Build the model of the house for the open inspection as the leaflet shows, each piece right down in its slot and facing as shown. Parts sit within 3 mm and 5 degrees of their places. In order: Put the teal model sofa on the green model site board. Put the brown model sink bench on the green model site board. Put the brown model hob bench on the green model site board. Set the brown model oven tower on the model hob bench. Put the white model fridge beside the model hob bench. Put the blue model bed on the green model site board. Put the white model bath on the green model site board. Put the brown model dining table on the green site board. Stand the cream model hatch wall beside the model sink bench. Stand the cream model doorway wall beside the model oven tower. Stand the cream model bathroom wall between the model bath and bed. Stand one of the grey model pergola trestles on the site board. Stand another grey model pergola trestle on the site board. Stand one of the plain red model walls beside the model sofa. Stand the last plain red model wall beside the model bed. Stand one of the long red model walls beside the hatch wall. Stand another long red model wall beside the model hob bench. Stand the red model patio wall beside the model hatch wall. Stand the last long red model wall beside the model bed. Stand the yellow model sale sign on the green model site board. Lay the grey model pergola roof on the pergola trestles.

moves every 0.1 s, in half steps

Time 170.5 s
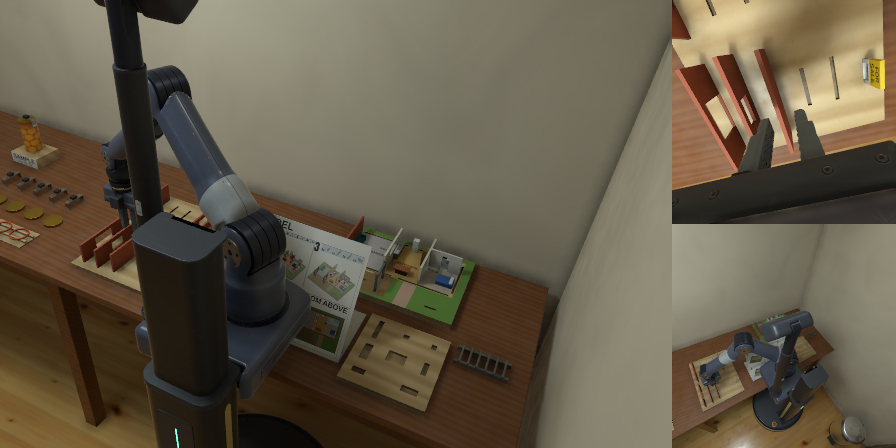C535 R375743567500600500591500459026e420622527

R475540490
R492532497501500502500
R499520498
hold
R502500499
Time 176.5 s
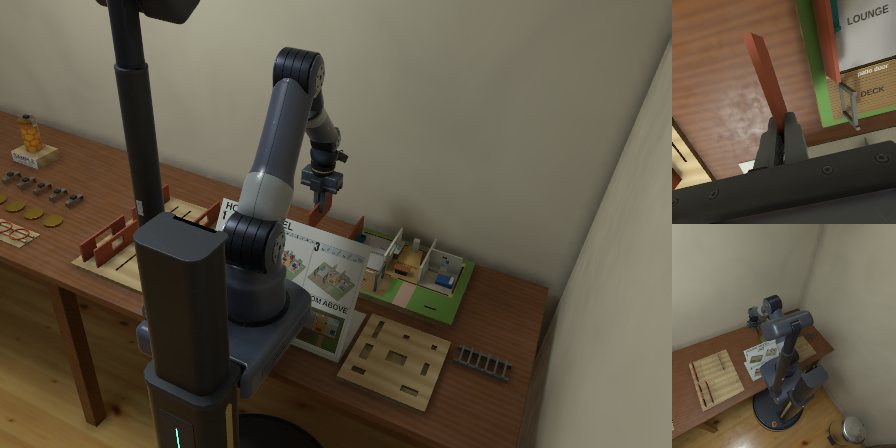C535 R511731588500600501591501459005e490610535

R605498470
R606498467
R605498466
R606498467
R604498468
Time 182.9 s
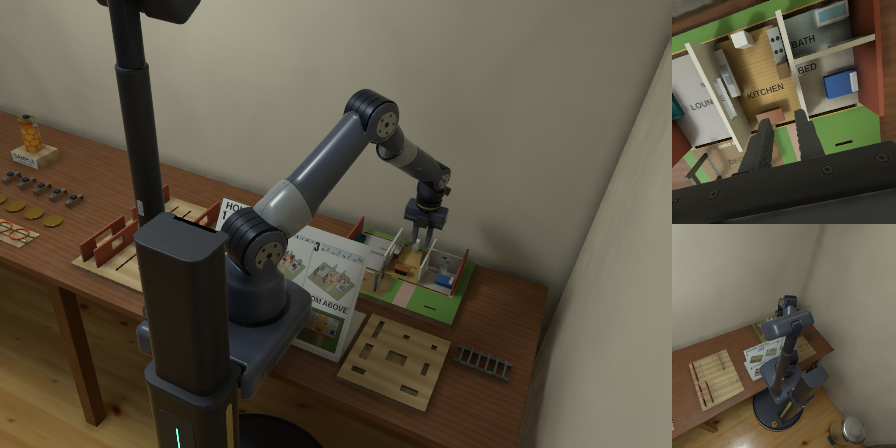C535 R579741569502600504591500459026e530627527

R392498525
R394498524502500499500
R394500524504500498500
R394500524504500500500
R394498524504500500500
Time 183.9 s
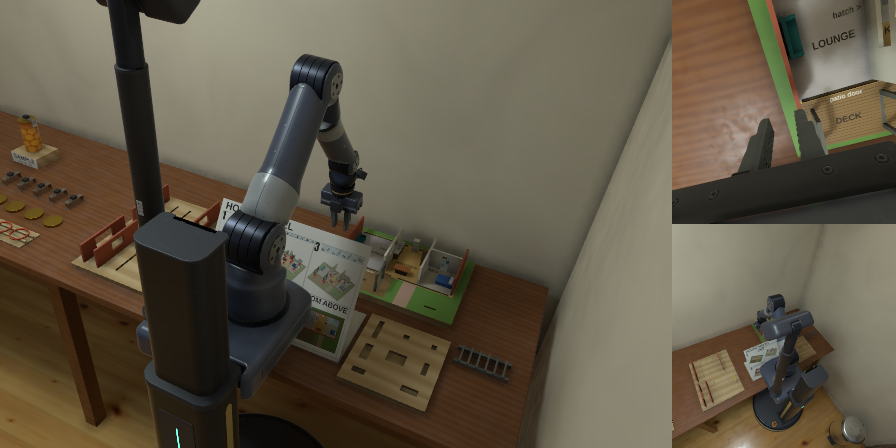C535 R521741584505599510591500458026e500613535

R397500525504498498500
R397500525
R394500524504500500500
R396498523
R396498523504500500500
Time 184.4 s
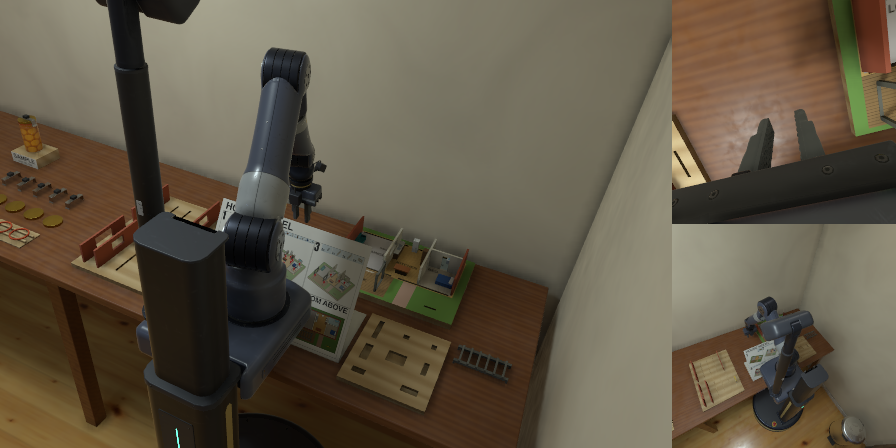C535 R492741592506599513591500459026e483612539

R397498525504500498500
R397498525504500498500
R394498524
R397498525504500500500
R397498525
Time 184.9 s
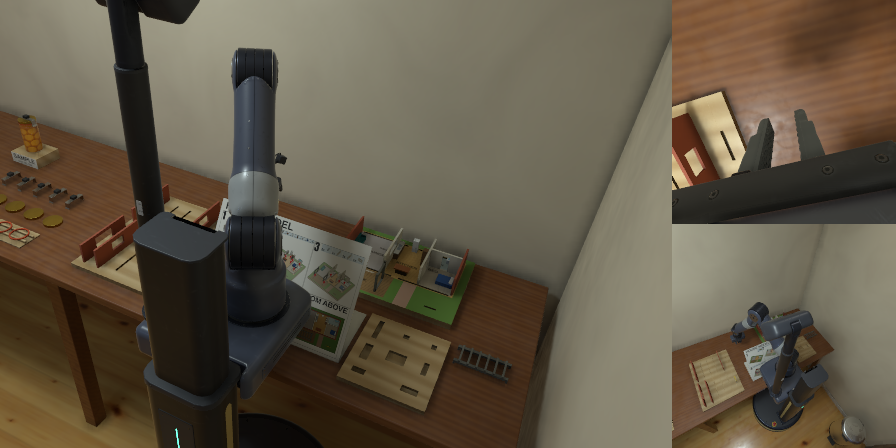C535 R464741599508598516591500458026e467613542

R395498525504500500500
R394500524
R396498523504498500500
R398498524
R397496525504500498500
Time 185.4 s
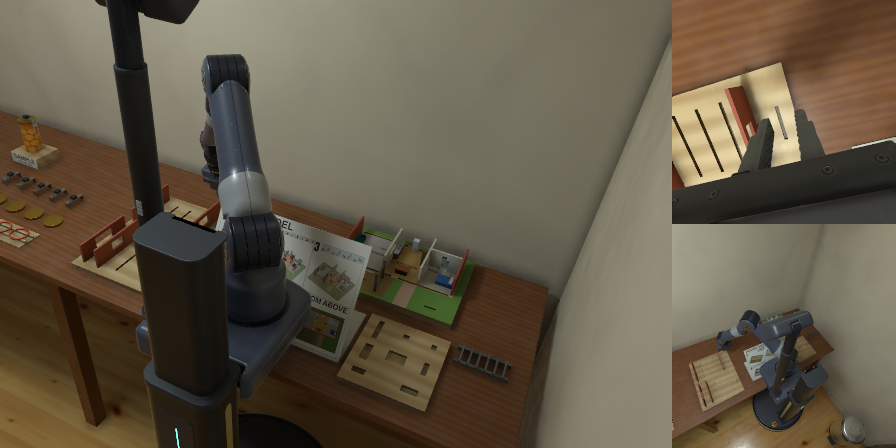C535 R435741606508598519591500459026e451618543

R397498525504500498500
R394498524504500500500
R397498525504500500500
R397496525504500500500
R397496525504500500500
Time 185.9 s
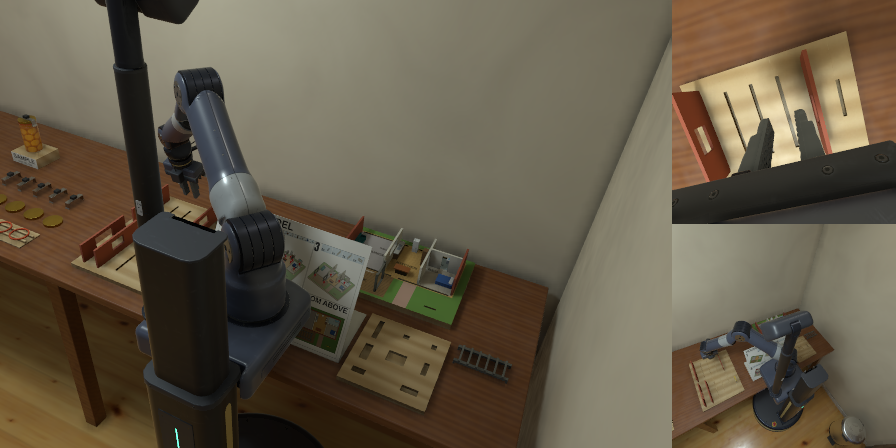C535 R406741614510597522591500458026e435628545

R394498524504500500500
R398498524504500498500
R397496525504498498500
R404500521504498500500
R414504519
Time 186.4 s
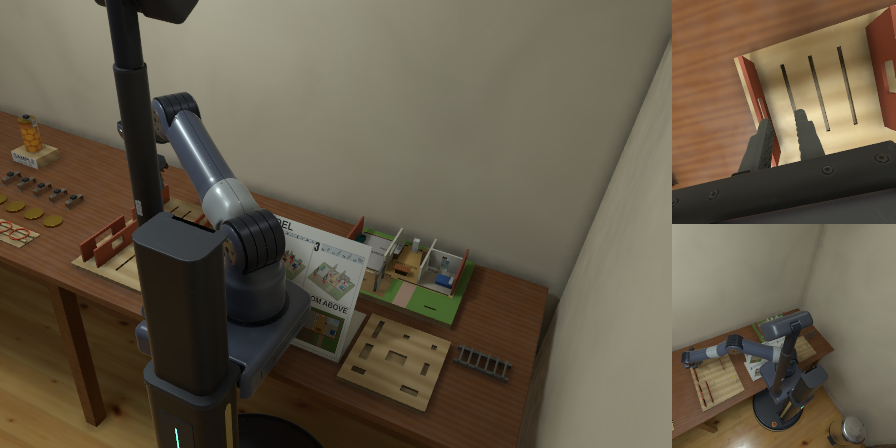C535 R378741621511596525591500459026e421644546

R436516515
R462532509
R482538504
R496530500
R500518500
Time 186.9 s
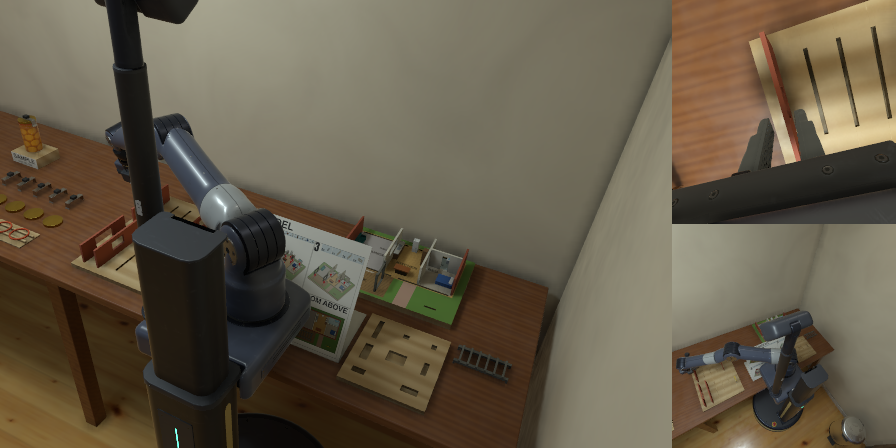C535 R371749623511596525591500459026e415659548

R502506499
hold
hold
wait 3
R504500498
hold
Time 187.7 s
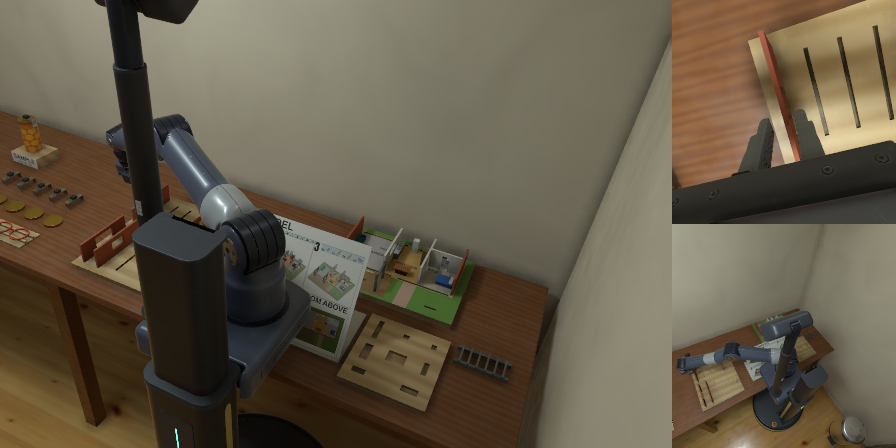C535 R371749623511596526591501459026e415659548

R504498498
hold
hold
R503512501
R502526504500502500490
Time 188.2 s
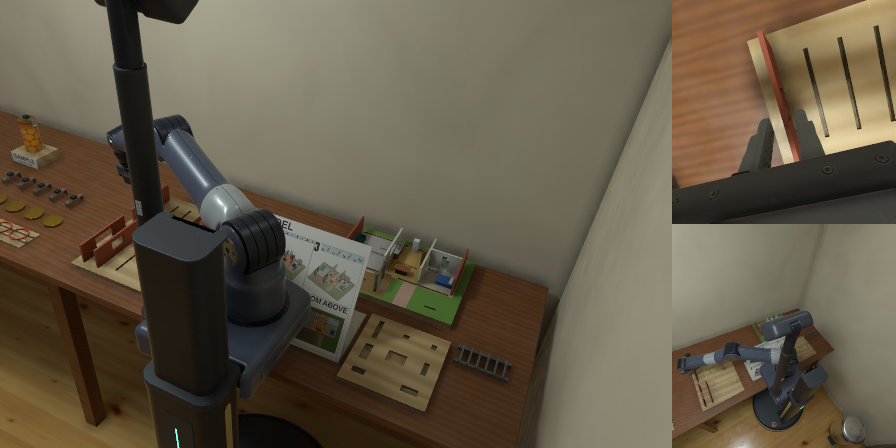C535 R371751623511596525591501459026e415660548

R504536505
R504538505
R504532503
R501520502
R502508499
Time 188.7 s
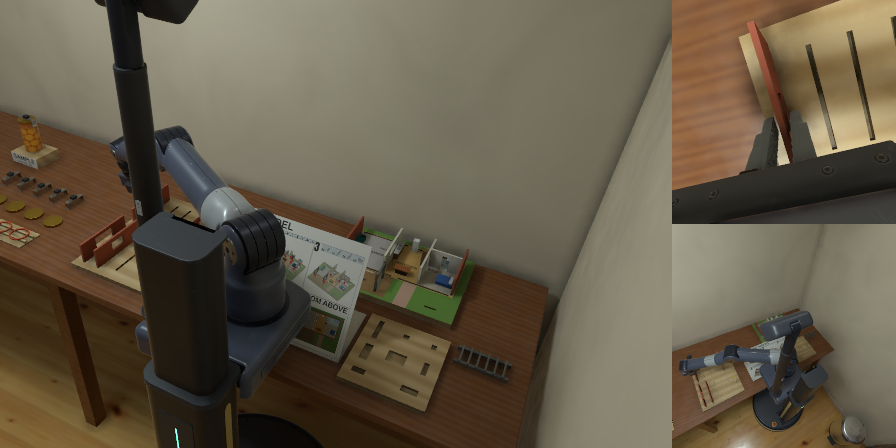C535 R372760624511596525591500458016e415668550

hold
R501498497
R501498497500500500484
hold
hold
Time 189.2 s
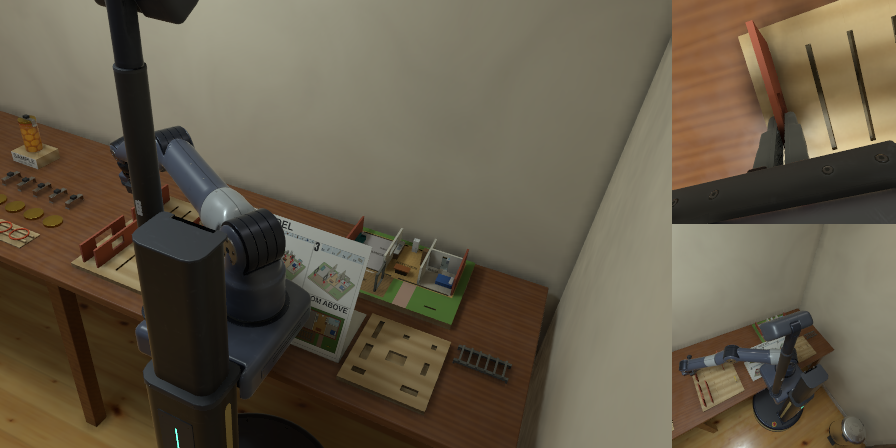C535 R372760624511596525591500458006e415668550

hold
R502496499
R502486499
R501470497
R501442497
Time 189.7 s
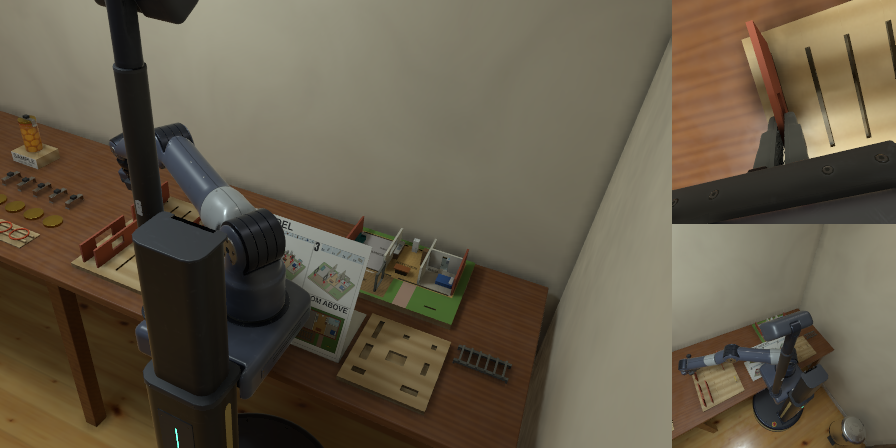C535 R372755624511596525591501458005e415666550

R503420496
R507404497
R521400497500504500500
R551418496500512500500
R583444494500520500500
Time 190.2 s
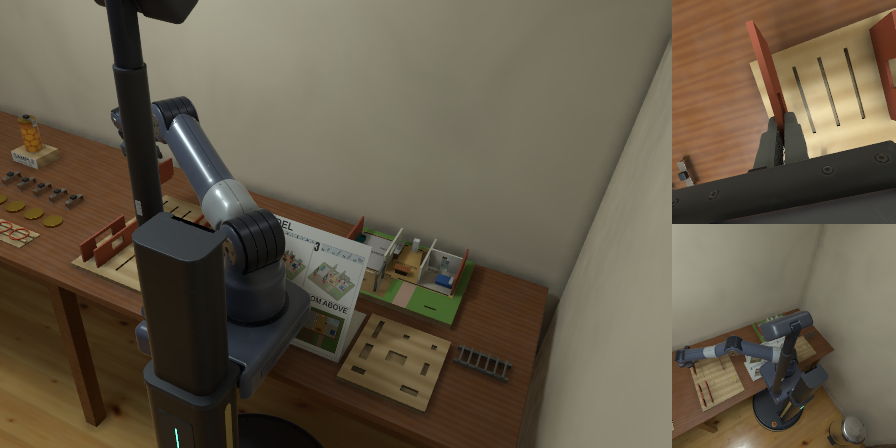C535 R379733624512596525588501453005e419647547

R602468491500524500500
R607486492500526500500
R611496492499528498500
R608498491499526498500
R608498491500526500500
